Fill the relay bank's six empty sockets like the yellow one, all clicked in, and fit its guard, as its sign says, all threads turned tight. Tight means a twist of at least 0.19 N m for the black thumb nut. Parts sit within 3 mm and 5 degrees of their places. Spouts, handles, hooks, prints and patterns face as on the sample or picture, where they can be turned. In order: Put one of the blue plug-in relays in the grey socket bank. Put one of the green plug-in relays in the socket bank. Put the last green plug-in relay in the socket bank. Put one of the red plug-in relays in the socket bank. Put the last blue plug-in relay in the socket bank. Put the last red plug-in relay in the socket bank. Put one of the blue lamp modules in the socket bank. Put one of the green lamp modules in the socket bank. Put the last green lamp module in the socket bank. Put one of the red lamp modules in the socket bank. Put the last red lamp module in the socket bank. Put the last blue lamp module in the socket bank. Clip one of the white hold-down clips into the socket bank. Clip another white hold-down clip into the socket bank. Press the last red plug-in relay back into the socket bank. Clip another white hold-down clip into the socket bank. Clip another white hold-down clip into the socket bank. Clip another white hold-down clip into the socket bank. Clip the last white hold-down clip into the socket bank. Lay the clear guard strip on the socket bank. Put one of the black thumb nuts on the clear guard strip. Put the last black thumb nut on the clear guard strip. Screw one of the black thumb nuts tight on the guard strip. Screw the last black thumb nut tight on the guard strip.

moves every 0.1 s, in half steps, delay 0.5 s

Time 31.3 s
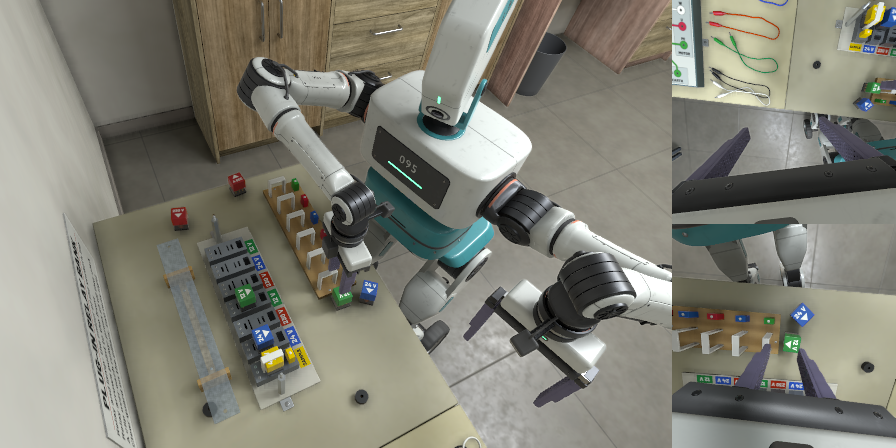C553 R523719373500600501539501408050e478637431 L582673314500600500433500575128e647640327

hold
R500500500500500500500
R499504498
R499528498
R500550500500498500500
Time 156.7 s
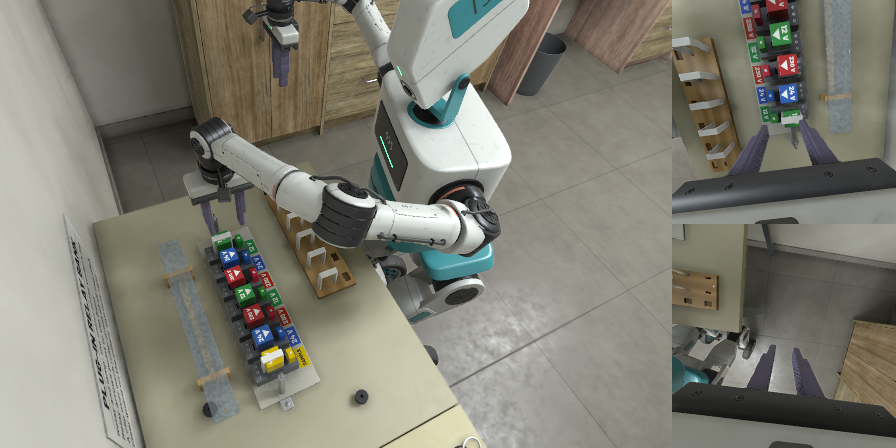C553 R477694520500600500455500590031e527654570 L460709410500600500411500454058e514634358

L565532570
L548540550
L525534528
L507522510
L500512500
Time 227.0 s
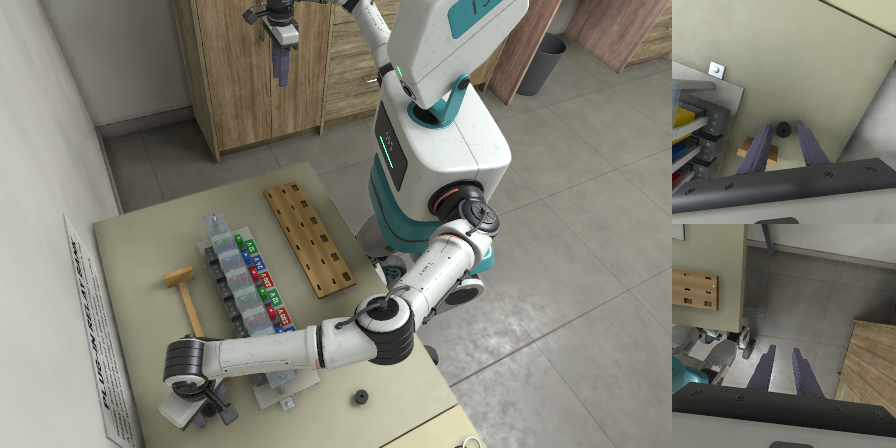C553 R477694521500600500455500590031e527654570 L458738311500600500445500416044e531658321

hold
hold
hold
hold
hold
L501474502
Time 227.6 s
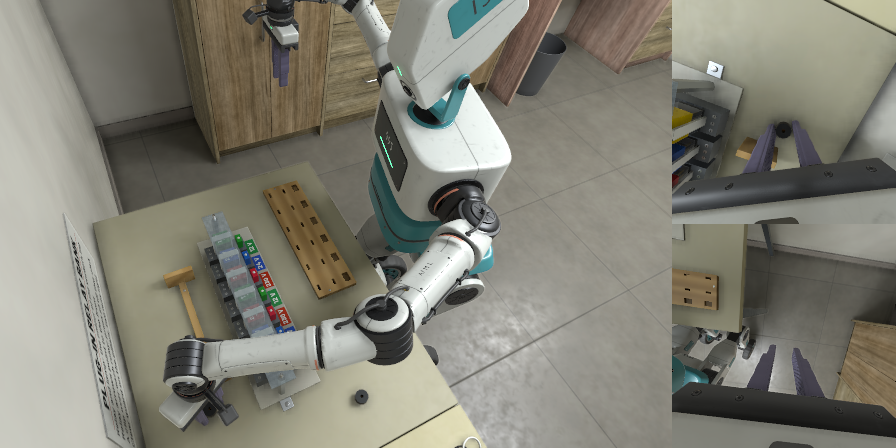C553 R477694521500600500455500590031e527654570 L458739311500600500445500416026e531658321

L500446504500498500500
L498414519500486500500
L497398538500472500500
L492400560499446498500
L491414579499422498500
L490432595500412500500e491446531
L491446606502410499500
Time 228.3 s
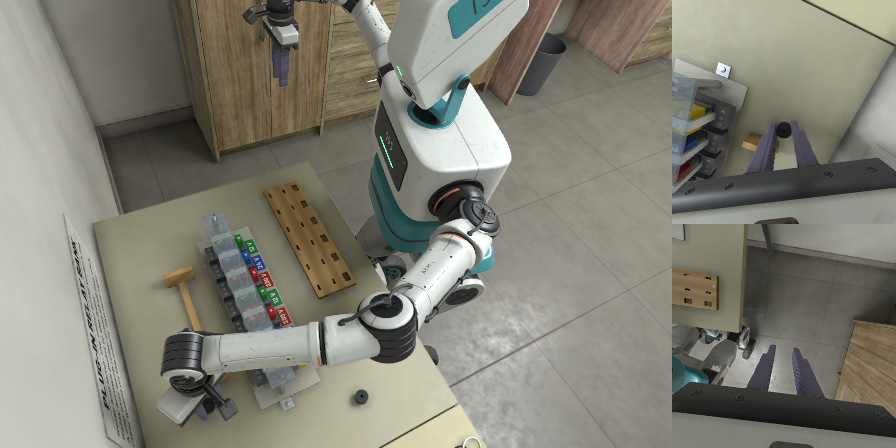C553 R477694520500600500455500590031e527654570 L457725313500600500452500412026e532653322

L489462611502410499500
L487474616500410500500
L486482619500408500500
L486488619503408501500
L486494619503410501500
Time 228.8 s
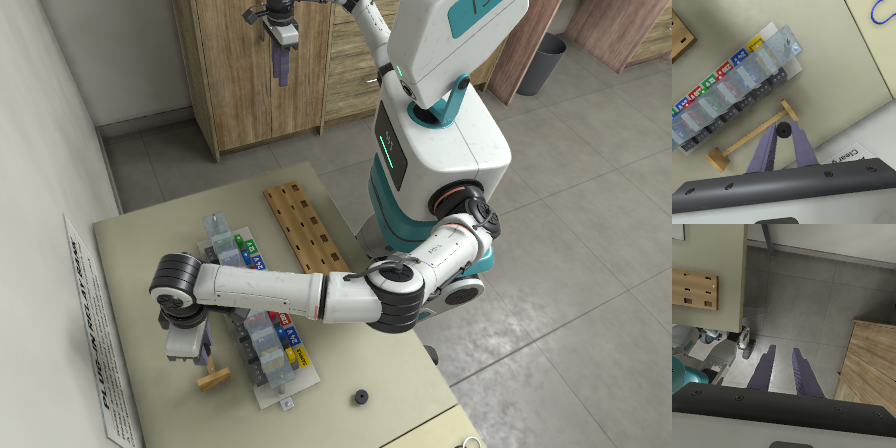C553 R477694521500600500455500589031e527653570 L455705338500600500524500403026e530639329

L486496619500410500500e472474573
L486498619500408500500e471476580
L486500619501408502500e471488580
L486504619503410501500e469504576
L487510616502414499500e470512578
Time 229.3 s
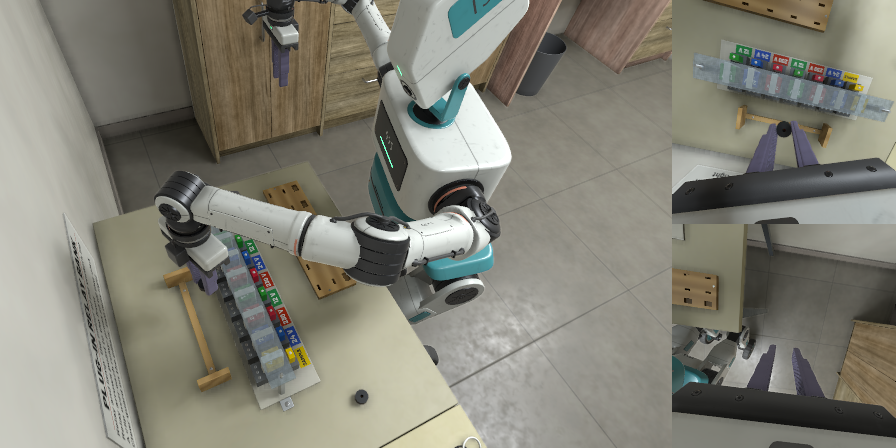C553 R477694520500600500455500590031e527654570 L451701370500600500589500454026e523632343

L490518604500434500500
L492526585501460502500
L494526550503482501500
L497522517
L498512501
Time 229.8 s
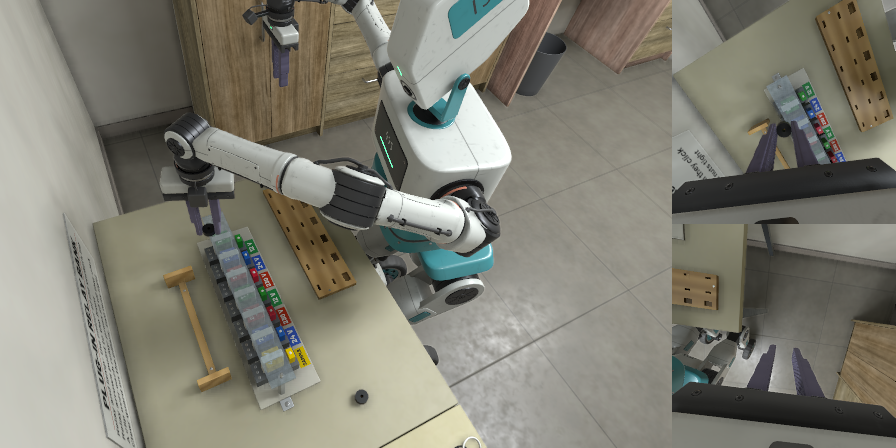C553 R477694521500600500455500590031e527653570 L448702400500600500596500528026e514630366

hold
hold
hold
hold
L500494500
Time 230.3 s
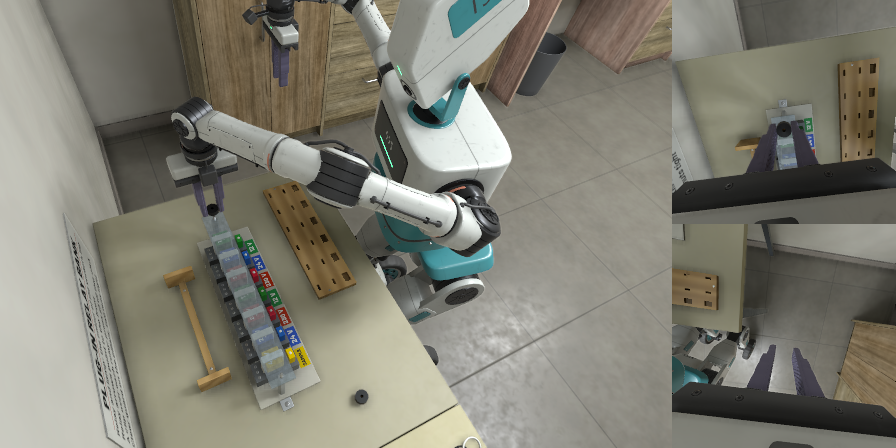C553 R477694520500600500455500589031e527654570 L446708412500600500589500545026e511633374

L499488498
hold
hold
L502500499
hold
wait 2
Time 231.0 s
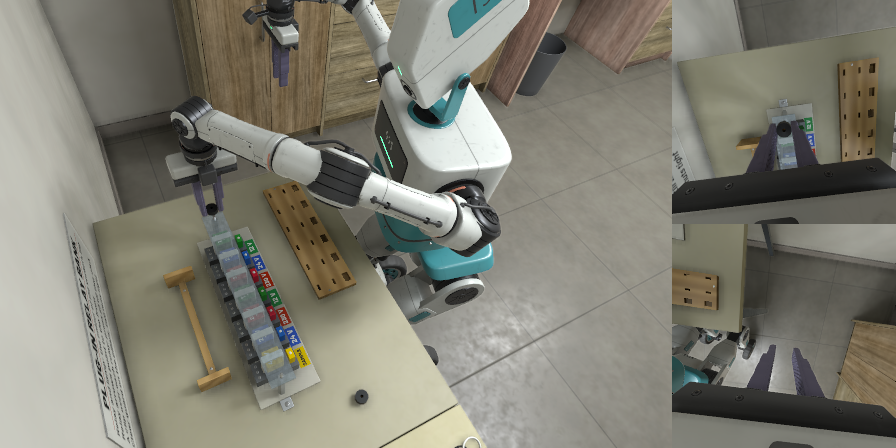C553 R477694521500600500455500590031e527654570 L446706412500600500589500545026e511632374

L500504500
L501508502
L501510502
L500510500500502500500
L500508500500512500500
L500508500500526500500
L500508500500532500500
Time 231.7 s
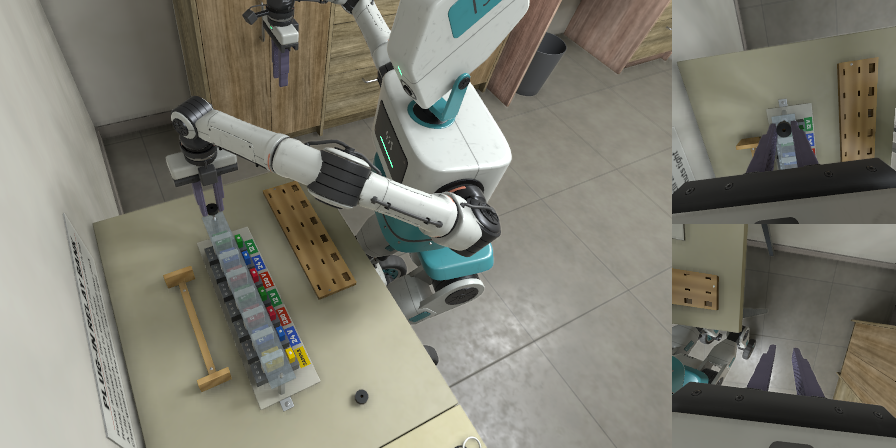C553 R477694521500600500455500590031e527654570 L446707412500600500589500545026e511633374

L500508500500532500500
L500508500500532500500
L502510499500532500500
L499512498500532500500
L499508498498530501500
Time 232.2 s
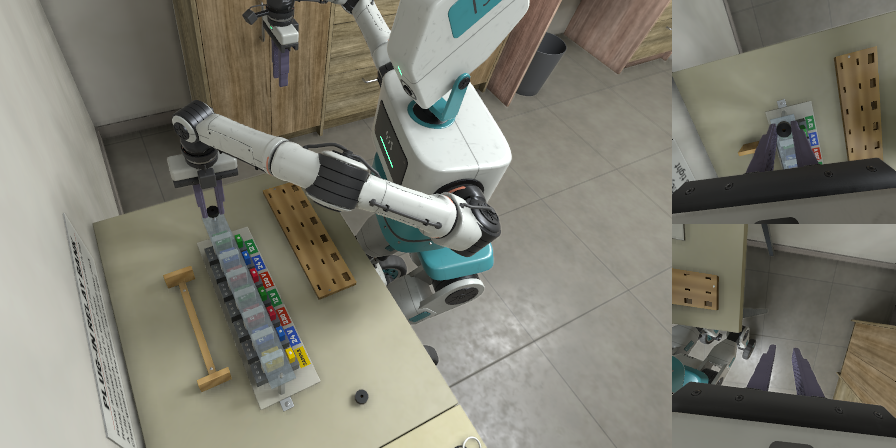C553 R477694521500600500455500590031e527654570 L446709412500600500595500530026e511634373

L499506498498518501500
hold
hold
hold
L499500498500498500510
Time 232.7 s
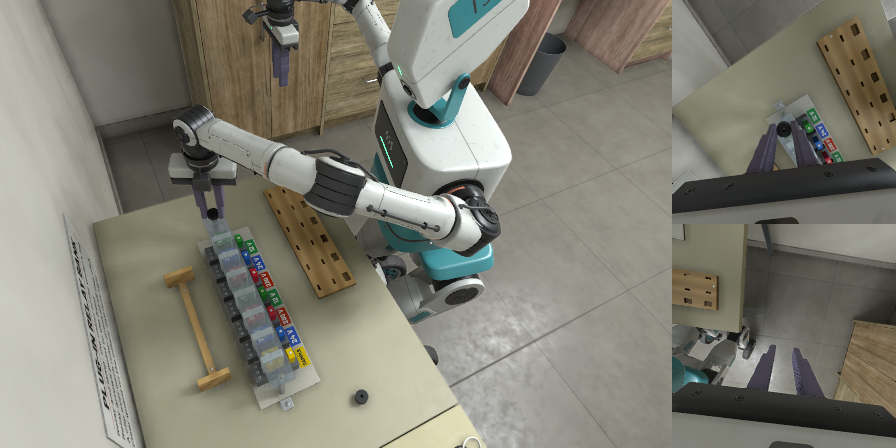C553 R477694521500600500455500590031e527654570 L446711412500600500600500500026e510636372

hold
L499500498500500500500
hold
hold
hold
L502478499
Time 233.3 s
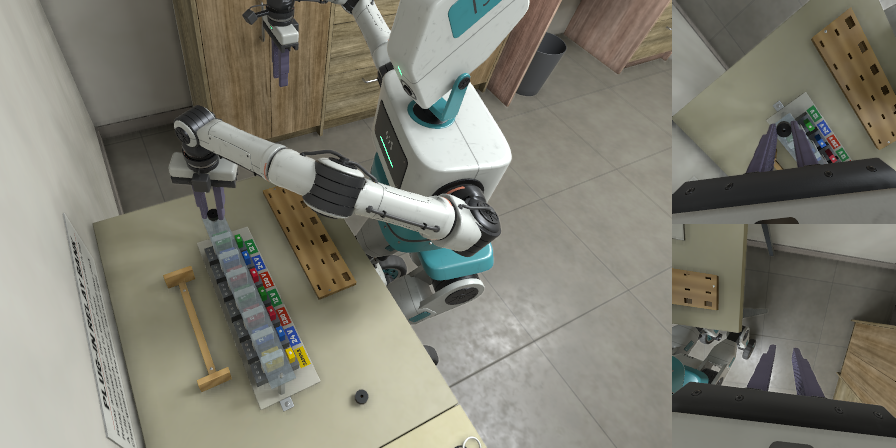C553 R477694521500600500455500590031e527654570 L446712412500600500600500499036e510636372

L510458493500500500508
L531462468500498500500
L555480441500494500500
L571494419500490500500
L581504412500488500500
L584512410499486498500e570472408
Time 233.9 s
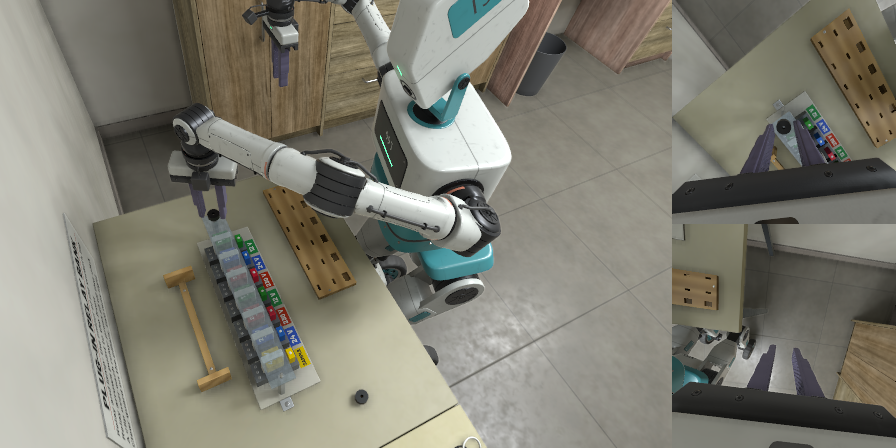C553 R477694521500600500455500590031e527654570 L447707411500600500600500498036e511634371

L584516410501484497500e574480415
L584518410501486497500e572504407
L584520410499486498500e574522404
L583522408499486498500e576538407
L583522408498486496500e583550411
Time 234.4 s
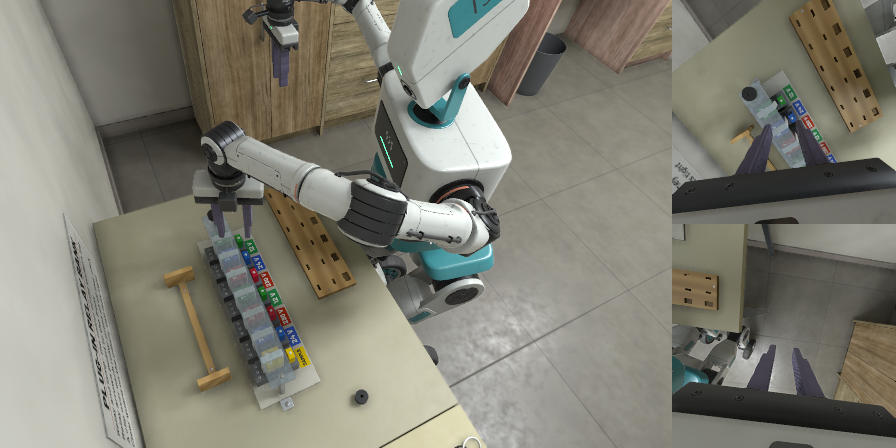C553 R477694520500600500455500590031e527654570 L466706390499600500600501508044e527624347

L583522408498484496500e587566415
L583524408499484498500e594584421
L583526408499486498500e601594433
L583526408496486497500e604596449
L583526406496484497500
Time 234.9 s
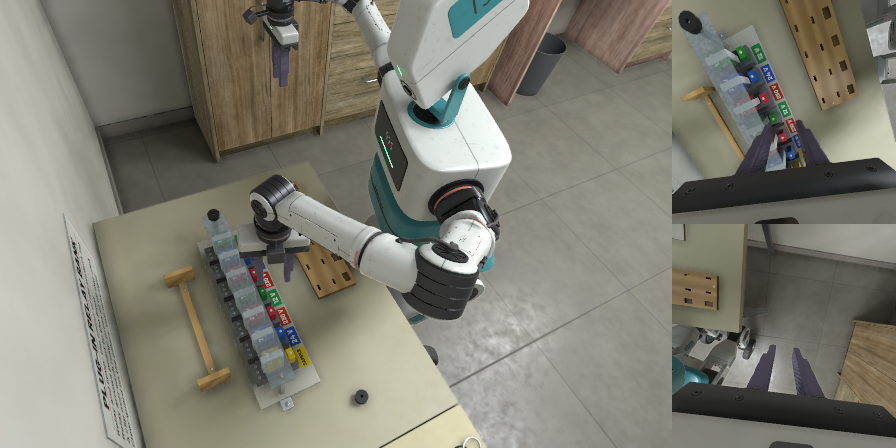C553 R477694521500600500455500590031e527654570 L489711366499600501598501522044e549630321

L583528406498484496500
L583532408498486496500
L583536411498486496500
L572540421496490497500e585578522
L559542434496494497500e573546524
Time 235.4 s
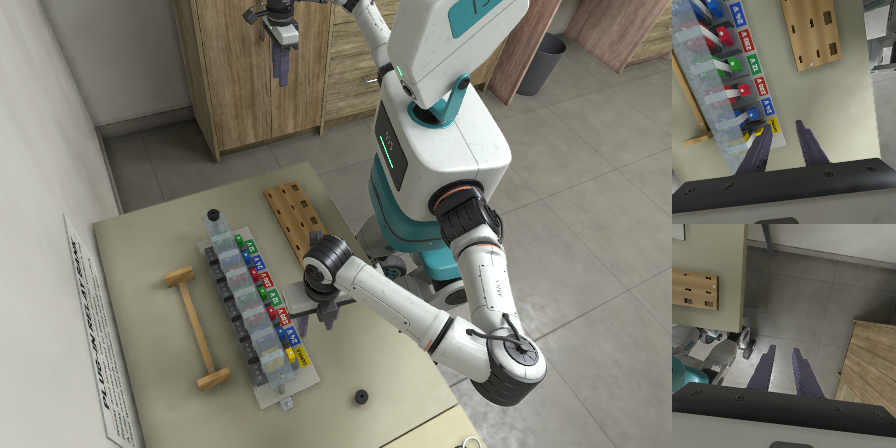C553 R477694521500600500455500590031e527654570 L512718342499600501594501535044e578656304

L536536460e542524517
L515526481e517510507
L502512495
hold
hold
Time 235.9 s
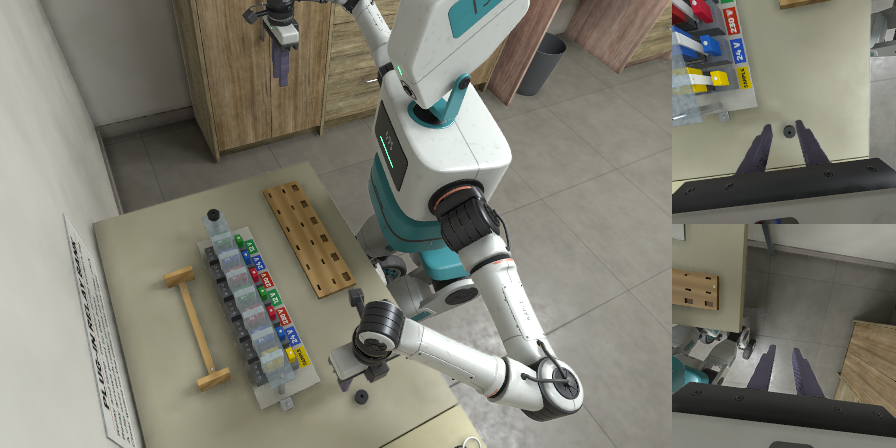C553 R477694520500600500455500590031e527654570 L532728321499600501589501545044e604679308

hold
L500518500
L500536500
L502536499
L500524500
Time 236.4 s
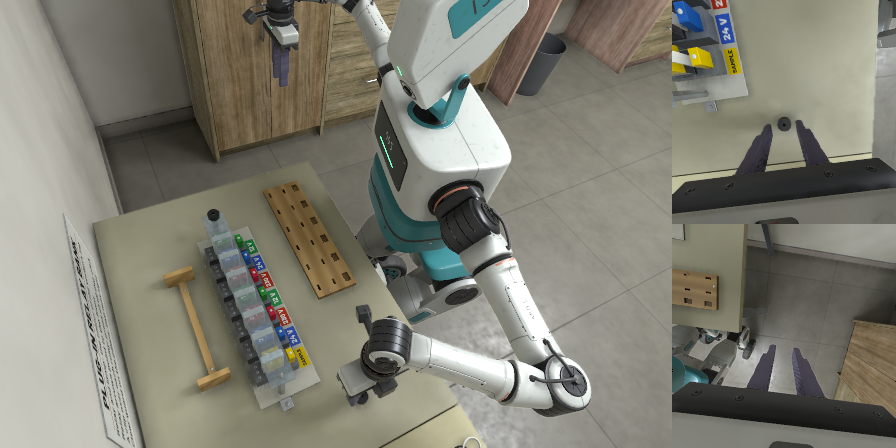C553 R477694521500600500455500590031e527654570 L533731318500600500589500545044e606681309

hold
L500502500
hold
L500500500500500500472
hold
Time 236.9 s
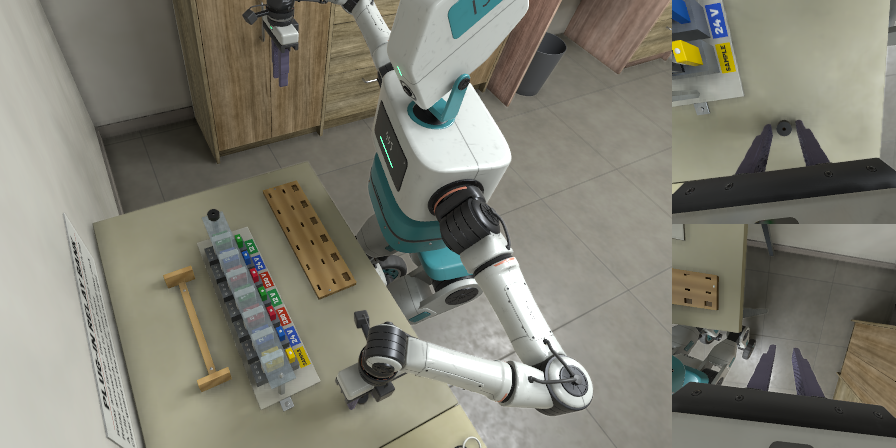C553 R477694521500600500455500589031e527654570 L534738318500600500589500545044e608681309

hold
hold
hold
hold
hold
hold
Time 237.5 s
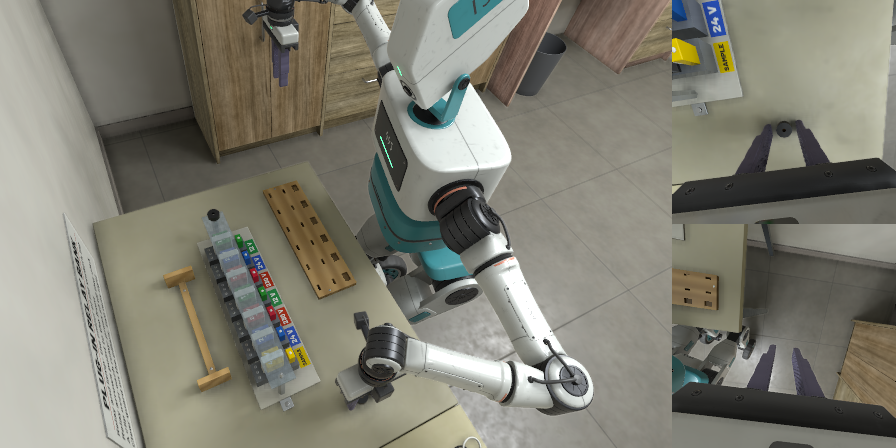C553 R477694521500600500455500590031e527654570 L534739318500600500589500545027e608681309

L491474500500498500500
L480448501500494500500
L453426501500480500500
L426416504500466500500
L409416506502462499500
L403420507500460500500
L398426507501460502500
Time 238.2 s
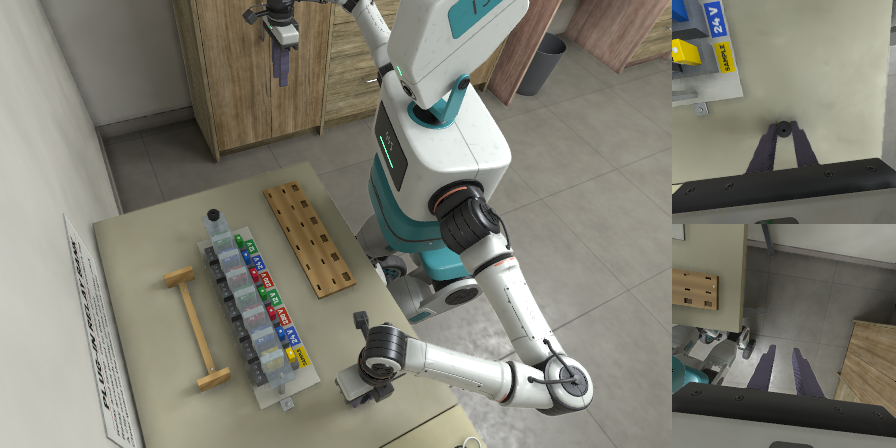C553 R477694520500600500455500590031e527654570 L532735318500600500589500546026e605679308

L397434505499462503500e405424512
L411460505499472503500e419442517
L432484503499484503500e440468515
L464508500500492500500e472490507
L487516500
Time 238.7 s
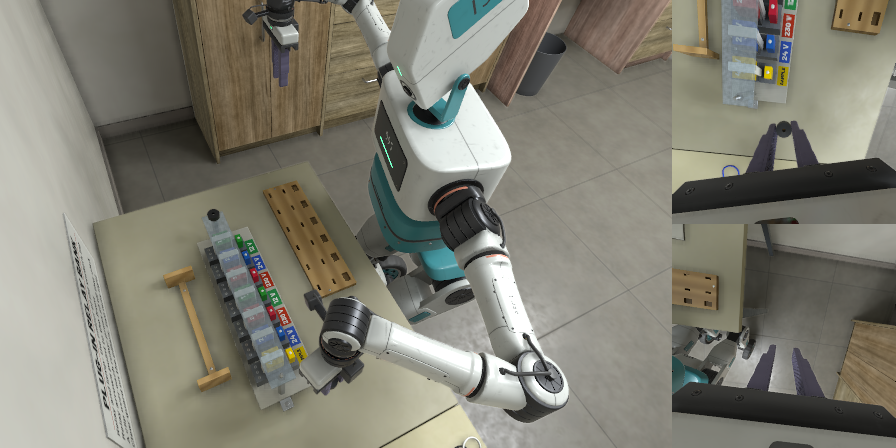C553 R477694520500600500455500590031e527654570 L510713320501600500569499572026e579660304

hold
L502504499
hold
hold
L500500500
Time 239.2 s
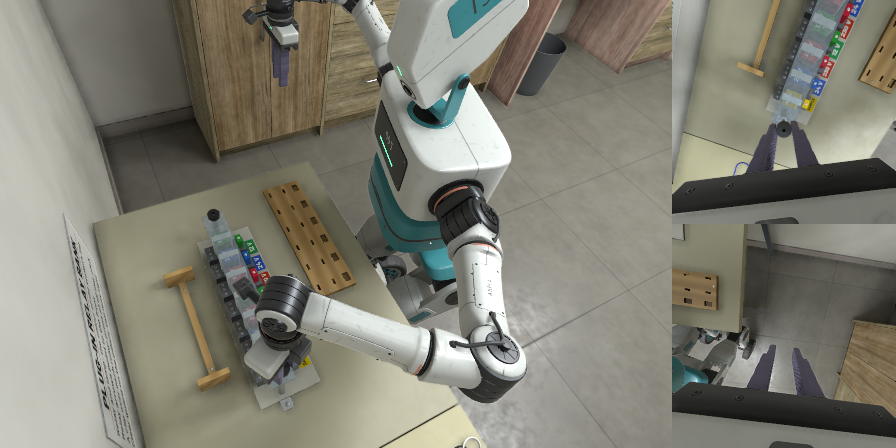C553 R477694521500600500455500590031e527654570 L492707321501600500554500584026e565651307

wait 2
L500504500
L501508502
L503512501
L502512499500502500500
L500508500500514500500
L500506500500526500500
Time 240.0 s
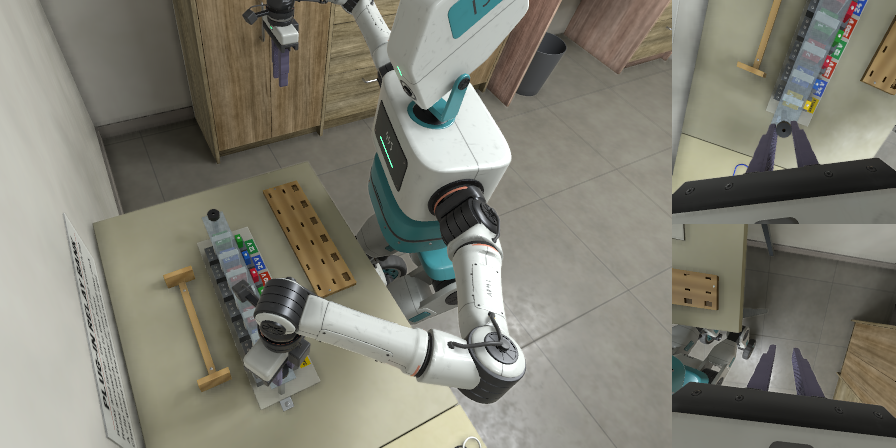C553 R477694521500600500455500590031e527654570 L492708320500600500554500584026e565651307

L500506500500532500500
L500508500500532500500
L500508500500532500500
L500508500500532500500
L500508500498532501500
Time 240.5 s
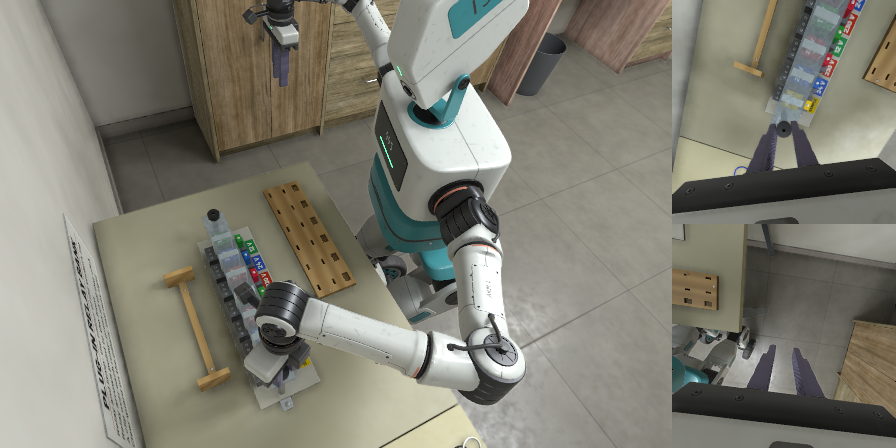C553 R477694521500600500455500590031e527654570 L493710321500600500560500580026e565652306

L499508498498528501500
L500506500500518500500
hold
hold
R492502471500486500507
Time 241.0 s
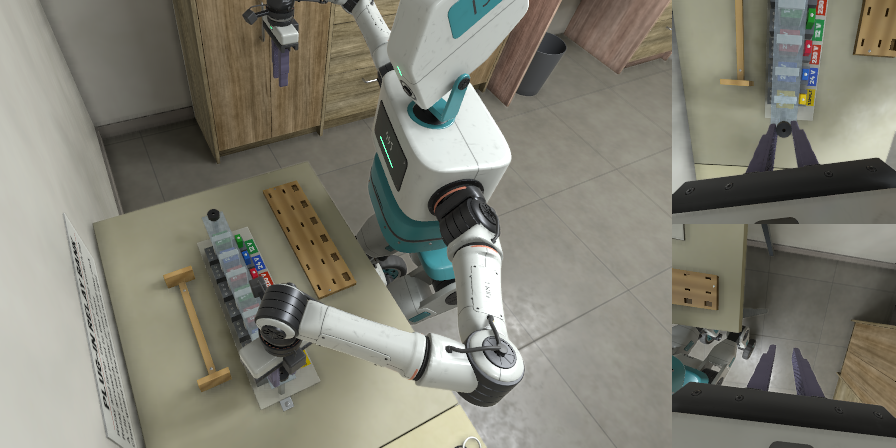C553 R477694521500600500455500590031e527654570 L493712321500600500582500558026e566654306

R482502442500470500500
R474502419500442500500
R473504406500416500500
R472504402500404500500e442444444
R472504400498402501500e441452438
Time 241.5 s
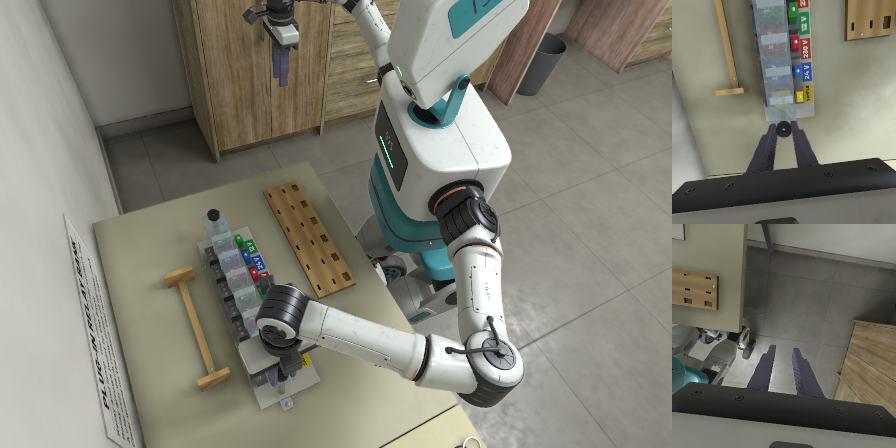C553 R477694518500600500452500588031e526652569 L492713321500600499588500548026e566654306

R470504401498402501500e441464433
R470504401498402501500e440478430
R472504400498402501500e442484426
R472504400498404501500e445490423
R470504401498404501500e448496419
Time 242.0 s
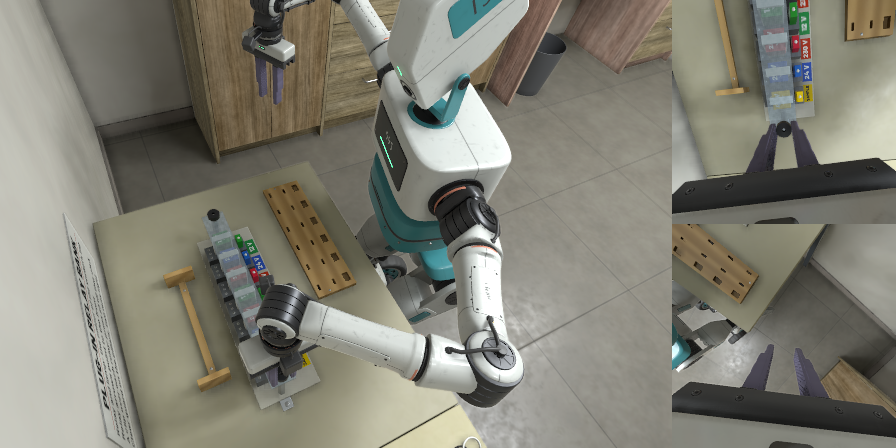C553 R470695496500600501408500540038e511637555 L492713321500600499588500548026e566654306

R470506401498402501500e450502415
R470506401498402501500e454508414
R471506403498402501500e459514411
R472508402500402500500e466516407
R472508402498402501500e472518404
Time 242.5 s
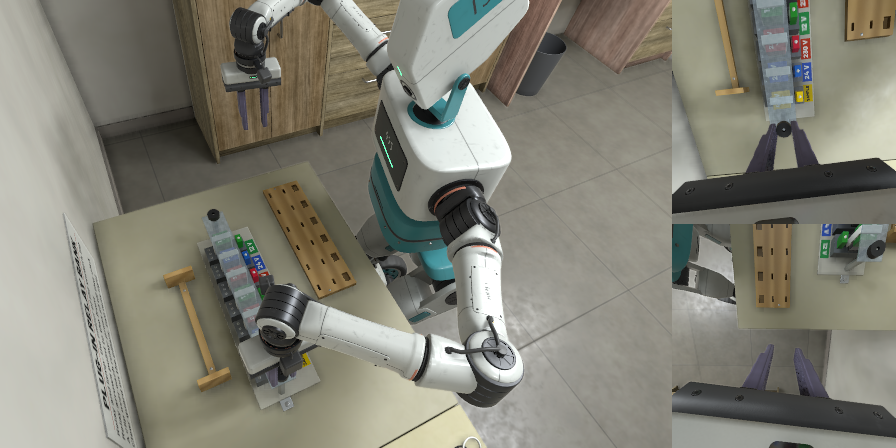C553 R463696469500600501413500451038e495633533 L492713321500600499587500548026e566654306

R471510403498402501500
R471514403498404501500
R469520399499410503500
R471524403499420503500
R478530430499450503500
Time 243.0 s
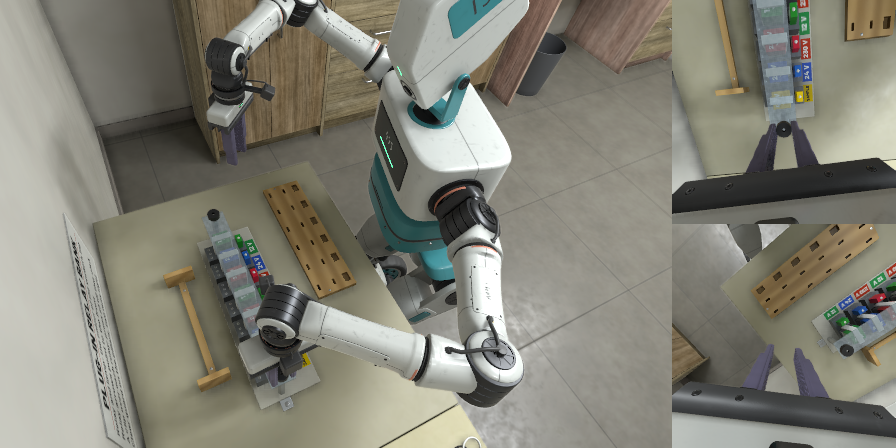C553 R455698442501600501487501401038e485637507 L492713321500600499587500548026e566654306

R486534460499482503500
R492532484
R496528497
R498524501
R498520501
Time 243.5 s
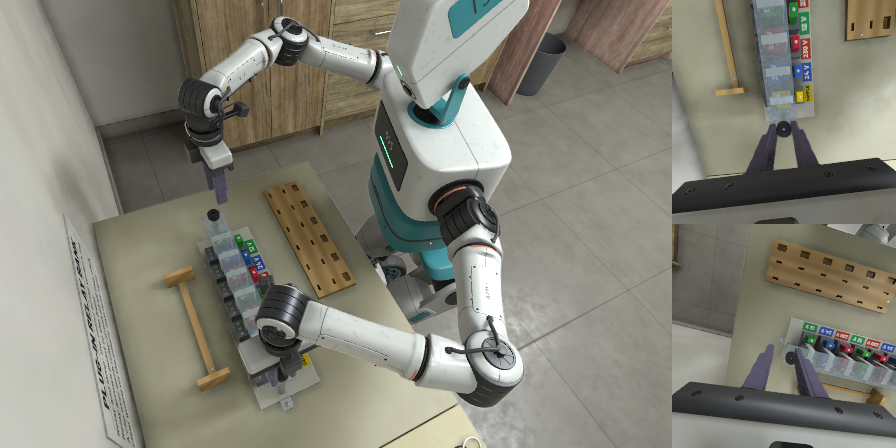C553 R448703415501600500564500423038e483645479 L492713321500600499587500548026e565654306

R498514501500500500500
R498508501500500500478
R500504500
hold
hold
